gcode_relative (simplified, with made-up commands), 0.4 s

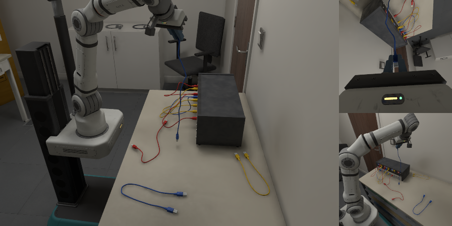R 513 -102 491, 27 61 -74, -92 40 -1, 12. Base. Camera 629 -1067 745, -13 85 -51, 99 15 -1

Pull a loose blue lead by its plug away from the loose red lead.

G91 G1 X0.0 Y0.0 Z0.0 A0.0 B0.0 C0.0 S0.0
